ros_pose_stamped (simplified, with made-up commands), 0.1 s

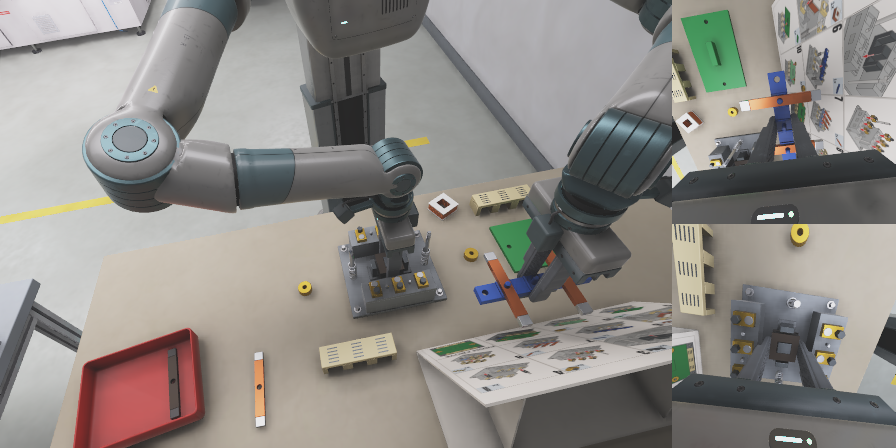R 487 -129 42, 0 0 -100, -98 17 0, 48. L 676 21 158, 0 0 -100, 98 -17 0, 26. Base. Camera 851 -314 676, -61 15 -78, 34 94 -9
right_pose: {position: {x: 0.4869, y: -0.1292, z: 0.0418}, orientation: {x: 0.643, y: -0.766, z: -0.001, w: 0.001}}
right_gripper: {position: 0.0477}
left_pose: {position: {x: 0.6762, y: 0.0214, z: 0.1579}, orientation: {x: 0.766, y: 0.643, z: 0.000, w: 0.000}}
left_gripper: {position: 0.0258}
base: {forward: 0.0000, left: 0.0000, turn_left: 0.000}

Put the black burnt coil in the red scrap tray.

right_pose: {position: {x: 0.4866, y: -0.1281, z: 0.0433}, orientation: {x: 0.643, y: -0.766, z: -0.001, w: 0.001}}
right_gripper: {position: 0.0363}
left_pose: {position: {x: 0.6761, y: 0.0214, z: 0.1596}, orientation: {x: 0.766, y: 0.643, z: 0.000, w: 0.000}}
left_gripper: {position: 0.0143}
base: {forward: 0.0001, left: 0.0000, turn_left: 0.000}
